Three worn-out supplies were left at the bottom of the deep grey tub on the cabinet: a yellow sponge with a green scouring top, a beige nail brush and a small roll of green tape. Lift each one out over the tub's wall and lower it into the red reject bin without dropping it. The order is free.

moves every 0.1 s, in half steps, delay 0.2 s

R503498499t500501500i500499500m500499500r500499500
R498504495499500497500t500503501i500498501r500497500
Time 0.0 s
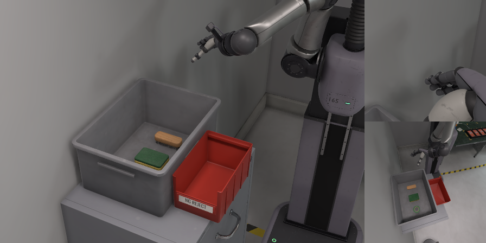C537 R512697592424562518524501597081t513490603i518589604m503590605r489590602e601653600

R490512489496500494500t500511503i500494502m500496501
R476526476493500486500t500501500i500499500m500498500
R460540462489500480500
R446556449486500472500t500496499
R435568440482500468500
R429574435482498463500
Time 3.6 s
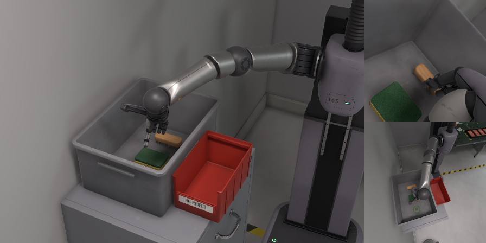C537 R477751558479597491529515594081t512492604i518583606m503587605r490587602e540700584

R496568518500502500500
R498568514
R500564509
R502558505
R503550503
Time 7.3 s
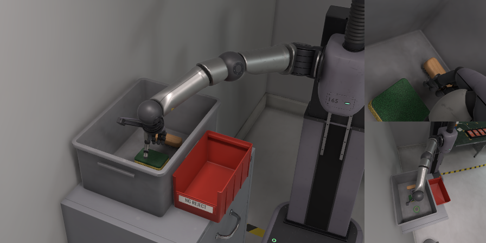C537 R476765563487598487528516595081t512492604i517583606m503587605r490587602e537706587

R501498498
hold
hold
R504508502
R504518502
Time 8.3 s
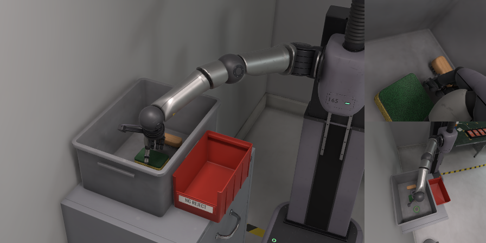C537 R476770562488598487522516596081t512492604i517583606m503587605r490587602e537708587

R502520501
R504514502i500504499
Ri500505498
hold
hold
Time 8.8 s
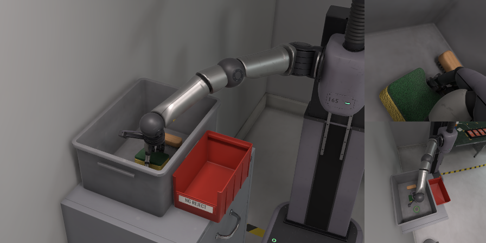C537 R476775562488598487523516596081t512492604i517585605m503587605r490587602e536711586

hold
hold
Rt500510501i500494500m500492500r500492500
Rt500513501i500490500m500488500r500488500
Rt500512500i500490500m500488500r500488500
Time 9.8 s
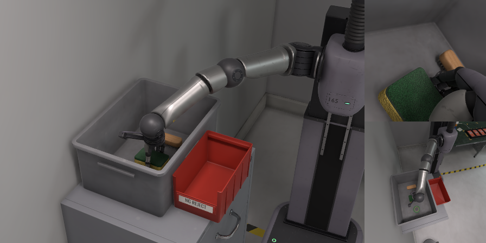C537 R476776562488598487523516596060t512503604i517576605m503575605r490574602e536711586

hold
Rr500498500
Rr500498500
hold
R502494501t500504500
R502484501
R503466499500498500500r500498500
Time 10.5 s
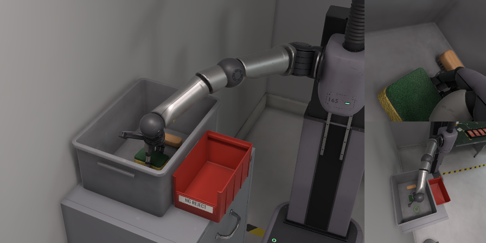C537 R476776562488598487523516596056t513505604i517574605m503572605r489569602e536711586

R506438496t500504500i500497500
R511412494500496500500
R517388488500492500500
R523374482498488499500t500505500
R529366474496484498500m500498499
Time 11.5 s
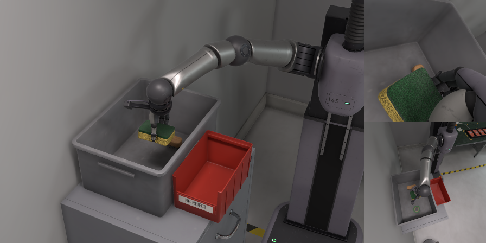C537 R480745557490598484513518598055t513505604i517574605m503571605r489568602e541692588

R590434422500472500500t500505500
R600456416502472501500e553460469
R608482413501474503500r500498500e553464465
R607500415503474503500
R595522422503476503500
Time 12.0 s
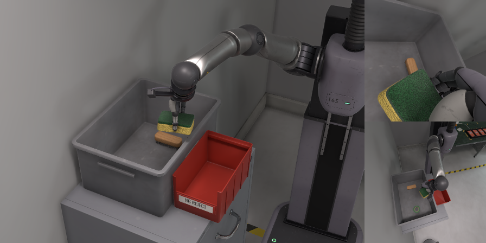C537 R495726544494598481495519598054t513505604i517573605m503571605r489568603e549682585

R576540434502478501500
R551558451502482501500
R529568465502484501500
R514564480
R507550490500494500500
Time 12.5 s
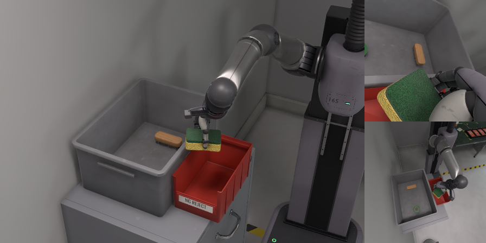C537 R514730527495598482477516596054t513505604i517573605m503571605r489567603e558680578

R503530497
hold
hold
hold
hold
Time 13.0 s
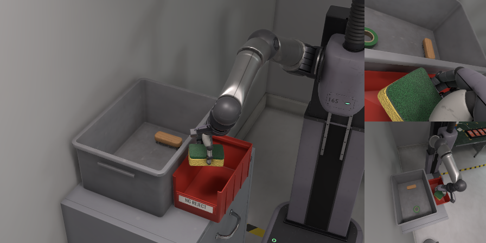C537 R516739524496598482472516595054t513505604i517573605m503571605r489567603e557682577

R506510505503500503500
R509526509504502506500
R511554509505502509500
R510578507
R504594500501500503500e495528482
R500598496499498497500
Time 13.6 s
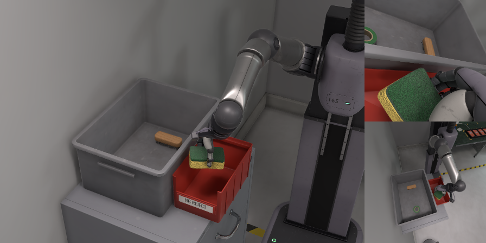C537 R516743525494599484472514595054t513505604i517573605m503571605r489567603e557682576

R496592494497498497500
R496584494495498496500
R497574497495500496500
R498566499
R500554500
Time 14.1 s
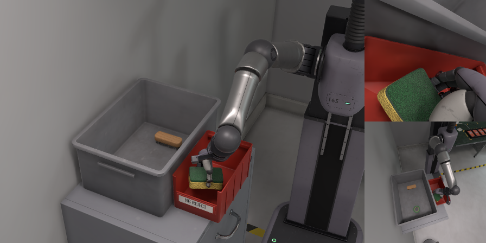C537 R516762525494599484472514595054t513505604i517573605m503571605r489567603e555689573

R502544501
R502534501
R502526501
R502514501
hold
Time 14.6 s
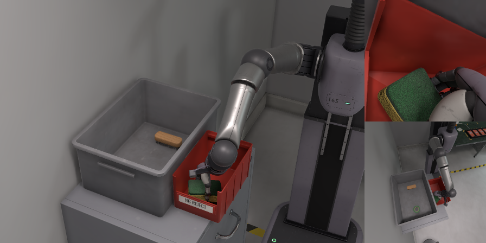C537 R515774524496598483472516595054t513505604i517573605m503571605r489567603e554696571

hold
hold
hold
Rt500504500i500498501r500500499
Rt500498501i500503501m500505500r500506500
Rt500492500i500508500m500510500r500513500
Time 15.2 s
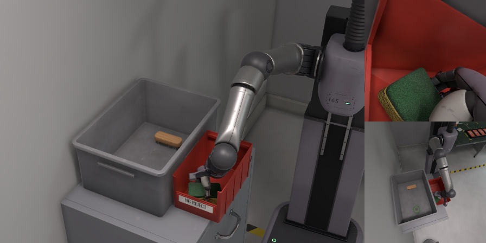C537 R515776524496598482472516595054t513505604i517573605m503571605r489567603e553697571

Rt500491500i500509500m500511500r500514500
Rt500493500i500507500m500508500
Ri500503500
Rt500499500m500501500
Rt500501500i500499500
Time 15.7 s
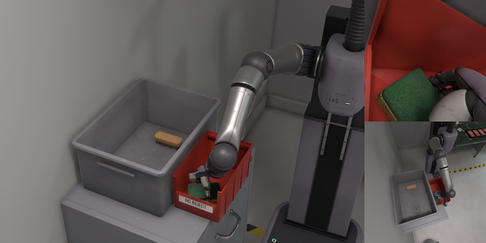C537 R515776524496598482472516595074t513496605i517583606m503582605r489582602e553697571

R504490502
R504476502
R505452502500502500500
R510424507503504499500
R517396512503510499500e514446517
R524378520504516500500e521436522
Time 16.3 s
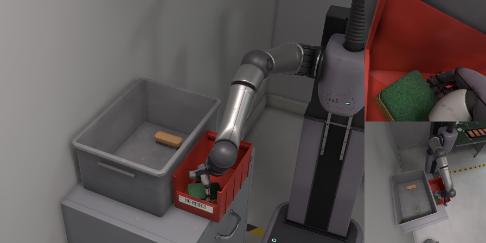C537 R515773524496598482472516595075t513496605i517583606m503583605r489583602e553695572

R529366528506520501500
R530364536509524500500
R524368548512528499500
R514374561512532499500
R497390575512532499500
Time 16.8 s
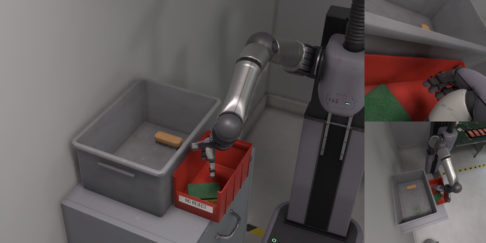C537 R519750528494599486482513598075t513496605i517583606m503583605r489583602e557683577

R477410590509532500500
R456440601507530499500
R439470611506530501500e471480564
R429502613504528500500e466492561
R425528611503526499500e462502560
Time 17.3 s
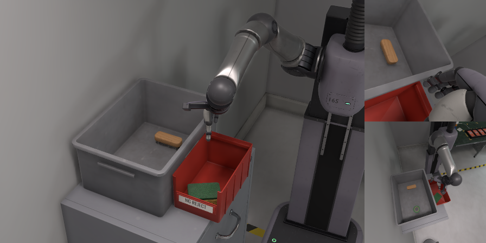C537 R517729544493600494504506600075t513496605i517583606m503583605r489583602e556674587

R427550607502526501500
R433566604502524501500
R438580597501524503500
R443592593499522502500
R449598584499520502500
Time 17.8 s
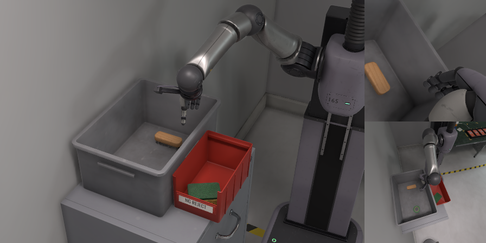C537 R502734566492600497523504597075t513496605i517583606m503583605r489583602e548674599

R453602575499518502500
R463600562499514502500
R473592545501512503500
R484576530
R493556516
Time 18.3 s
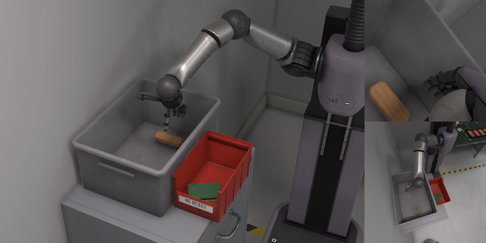C537 R491754583491600498536505593075t513496605i517583606m503583605r489583602e539682606

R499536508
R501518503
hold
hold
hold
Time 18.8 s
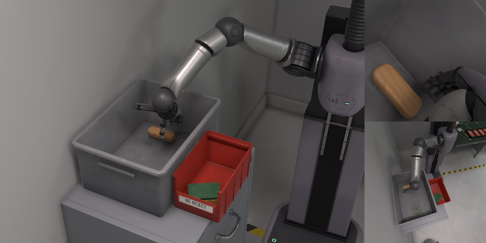C537 R488766586490600499539505592075t513496605i517583606m503583605r489583602e536687606

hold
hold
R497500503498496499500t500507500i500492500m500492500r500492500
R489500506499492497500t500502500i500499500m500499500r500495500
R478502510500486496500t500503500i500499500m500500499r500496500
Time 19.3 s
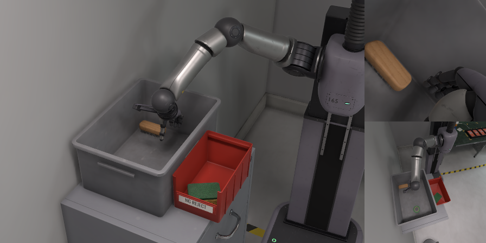C537 R488766587490600499539505592074t513496605i517583606m503583605r489583602e536687606

R468504516499480493500t500503500i500497500m500495500r500495500
R462508520499474493500i500497500m500495500e492518499
R459508523499470493500i500497499m500495500
R460506521499472493500t500503500i500497500m500496500
R466506517499476493500i500496500
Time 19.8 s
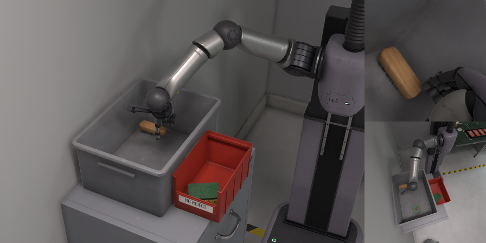C537 R483767589495600497528504596062t513502605i517577606m503576605r489574602e534690607

R474504514500482496500
R482502510500486496500t500499500i501500500
Rt500502500i500499500m500499500
R497498503t500501500m500500499
Ri500499500m500499500
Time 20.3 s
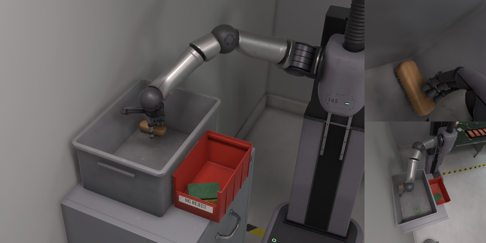C537 R476768592500600496513504599057t513504605i518573606m503573605r489573602e533693607

Rt500501500i500499500
Rt500499500i500501500
Rt500502500i500499500
R504502500
R504510500501500503500
R504516500t500500499i500501500m500501500
R502514501i500501500
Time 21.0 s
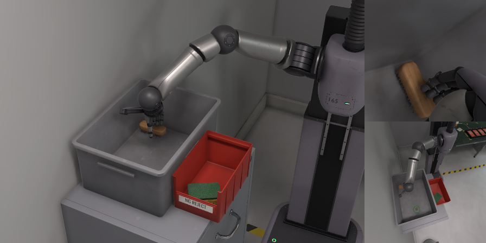C537 R476769592500600496513504599053t513506605i517572606m503571605r489573602e533694607

R502510501t500499500
R500506500
R502504496m500502501
R504504491
R507504484
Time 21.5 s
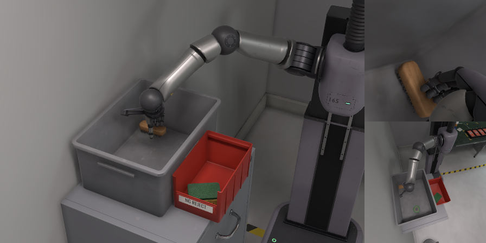C537 R476769592499600497512503599053t513506605i518572605m504571605r489573602e532694606

R511502476i500501500
R511502470
R512502468
R513502466i500499500m499500501
R513502466
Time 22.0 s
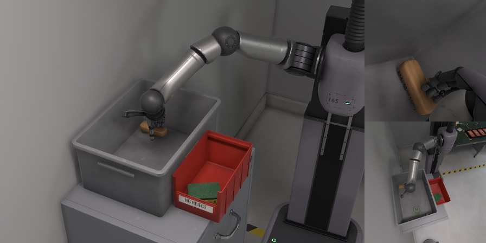C537 R477769589499600497512503599055t513506605i518573606m504573605r489573602e533694605

R514502465
R514502465m499499500
R513502466
R513502466m500498500
R513502471
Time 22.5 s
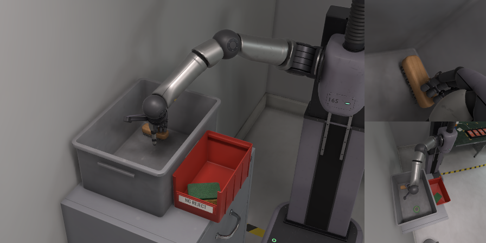C537 R479769583499600497512503599055t513506605i518572606m503574605r489573602e534695601

R512502475
R508502482
hold
hold
hold
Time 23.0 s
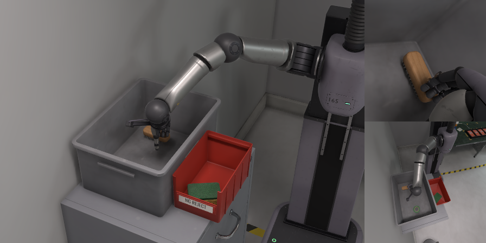C537 R481769578499600497512503599054t513506605i518572606m503572605r489573602e535696598

hold
Rm500501501
Rm500502501
hold
R503500499
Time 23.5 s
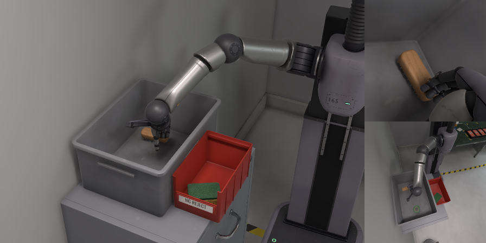C537 R482769577499600497512503599053t513506605i518572605m503571605r489573602e535696597

R502492501
R503480503m500503501
R500470511499504502500
R497466521500508504500m500500499
R494474537499514506500
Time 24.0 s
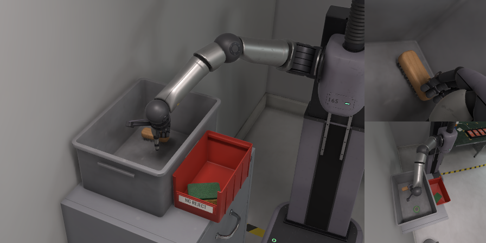C537 R481769577499600497512503599054t513506605i518572605m503573606r489573602e535696598

R489490552500518509500
R487502558500520511500
R487508558500520511500
R489508548500518509500
R492506536499514506500
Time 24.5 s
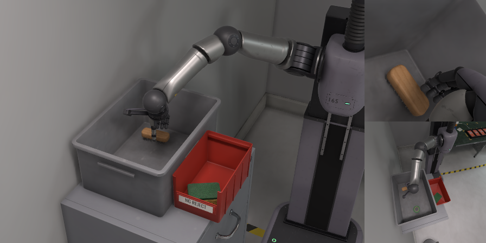C537 R479765584495600497521504598054t513506605i518572605m503573605r489573602e534692603

R496502523
hold
hold
hold
R502506501502502501500
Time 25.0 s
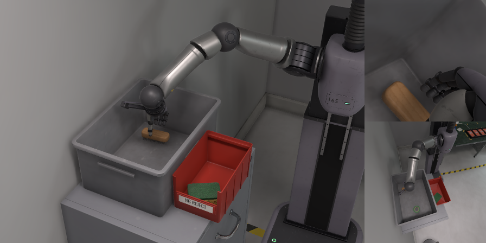C537 R477766591490599497530506595054t513506605i518572605m503573605r489573602e533692608

R503514503503504499500
R503524503
R503530503
R502532501500502500500
R502528501
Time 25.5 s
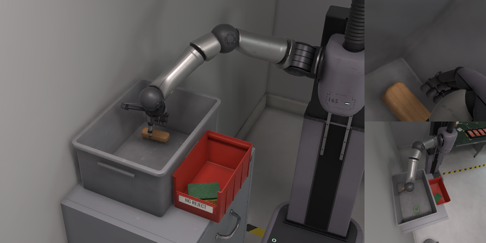C537 R477768592490599498531505595054t513506605i518572605m503573605r489573602e533694607

R502522501
R502516501
R503510499
hold
hold
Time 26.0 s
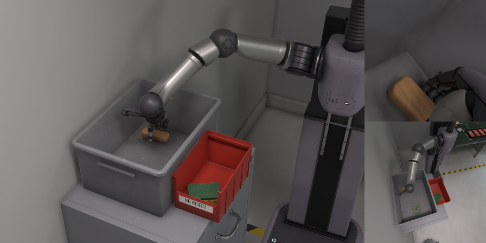C537 R477774592490600498532505595054t513506605i518572605m503573605r489573602e532697606

hold
hold
Rt500507500i500492500m500492500r500492500
Rt500511500i500489500m500488500r500488500
Rt500511500i500489500m500488500r500488500
Rt500510500i500494500r500495500
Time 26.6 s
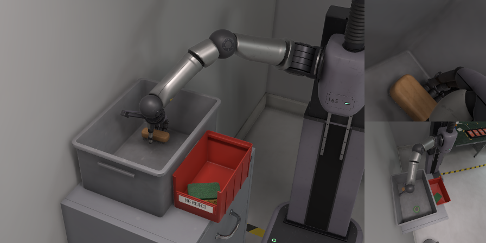C537 R477775592490600498532505595047t513509605i518568606m503569605r489569602e532697606

Rt500504500i500494500m500495500r500494500
Rt500503499i500497499m500499500r500495500
Rt500510498i500494499m500498499
R502498501t501518496i500492498m500497499
Rt500518496i500491498m500497499
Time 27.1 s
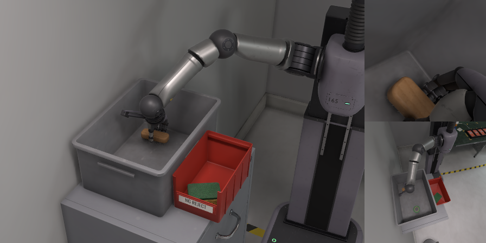C537 R477775592490600498532505595033t513514605i518560606m503560605r489559603e532697606

Rt500519495i500489497m500494498r501497499
Rr501496499
hold
Rt500518496m501495499r500497499
hold
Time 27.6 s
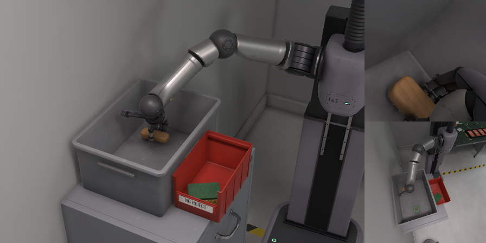C537 R477775592490600498532505595031t514516604i518559605m503559605r489559603e532697606

R503496499
R503484499
R505468498
R509442495500498500500e511466505
R514418489500494500500e519452506
R523396478498490499500e525438509
R533384467498486499500e533434510
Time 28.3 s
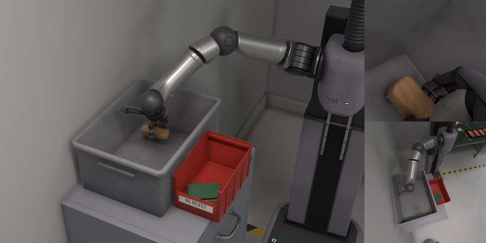C537 R478769591490600498531505595031t514516605i518559605m504559605r489559602e532695607

R544380456496480498500e535432509
R550382448497478497500e540436505
R555386442495474496500
R561392438495474496500
R566400431495472498500
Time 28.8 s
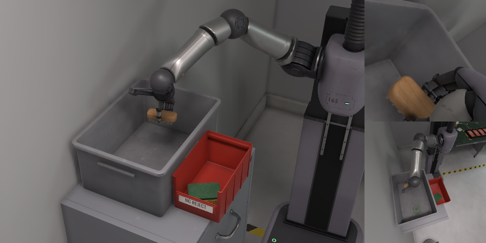C537 R485747584492600495520507598031t514516605i518559605m504559605r489559602e539682608

R572408427496470498500
R580420420496470500500
R586434416496468500500
R592450412496468500500
R598466410496468500500e546470471
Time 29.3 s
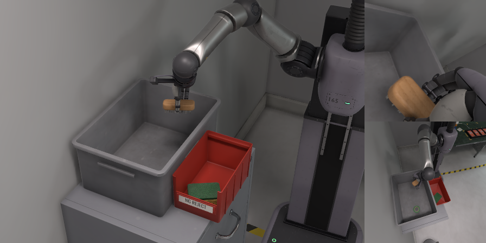C537 R499728569495599490500510600031t514516605i518559605m504559605r489559602e547671607

R598484410495470502500
R595502411495470502500
R582524421497472503500
R564542432497474503500
R540558450497478501500
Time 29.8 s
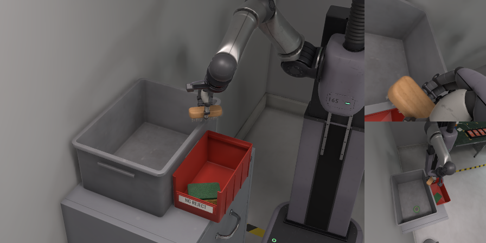C537 R518723551496599486478512597031t514516605i518559605m504559605r489559602e556665602

R520566465497482501500
R508560482
R504546491499494502500
R502528496
hold
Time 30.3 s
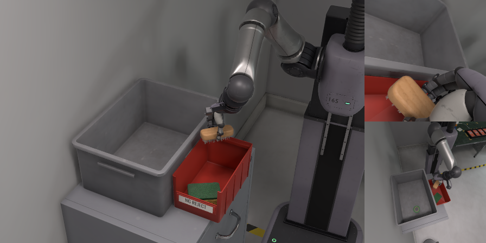C537 R524735542497599485466513593031t514516604i518559605m504559605r489559602e558667595

Rt499518496i499490498
hold
hold
R507512499
R511528496
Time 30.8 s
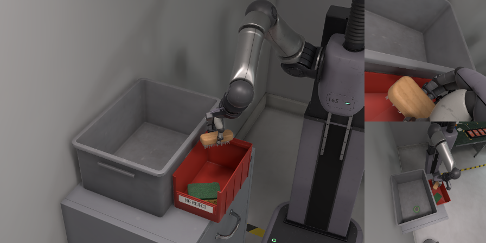C537 R524738542496599485465513593031t513516604i517560605m504559605r489559602e557668594

R510556493
R507578494e494522471
R501594498
R499596502
R498592505
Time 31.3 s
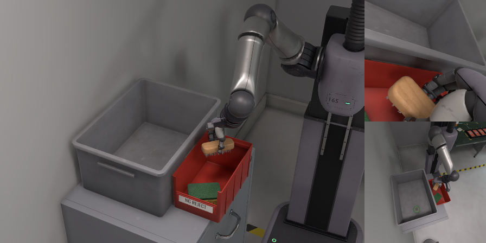C537 R525747541496599485465513593031t513516604i517560605m504560605r489559602e556670592

R499584508
R499574508
R499564506
R500554504
R501544503
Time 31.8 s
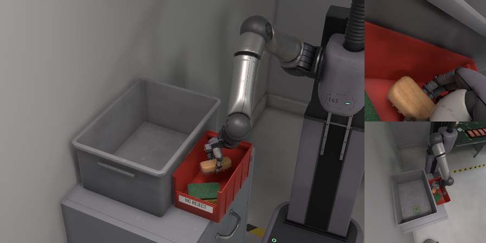C537 R524765542496599485465513593031t513516604i517560605m504560605r489559602e553677586

R502534501
R502524501
R502514501498498499500
R504506502
hold
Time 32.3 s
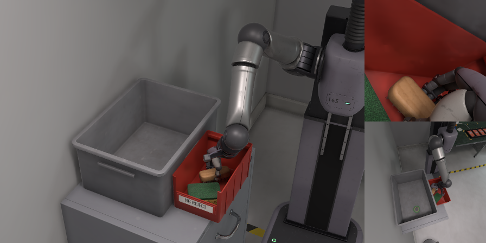C537 R524773542496599485465513593031t513516604i517560605m504560605r489559602e551681584

R504498502500500500500
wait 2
R503498499t499509498i500495499m500497499r500498499
Rt501500500i500499500m500499500r500499500
Rt500499500i500502500m500502500r500502500
R502498501t500498500i500503500m500503500r500503500
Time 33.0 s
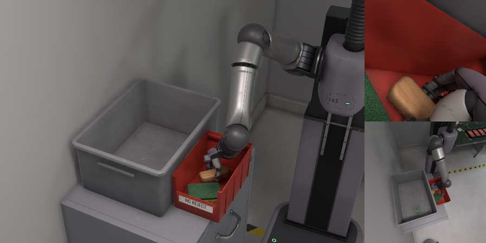C537 R524774542497599484465514592032t513516604i517560605m504560605r489559602e551681584

Rt500497500i500504500m500505500r500505500
Rt500494500i500508500m500508500r500510500
Rt499496500r500508500
Rt499498500i500504500
hold
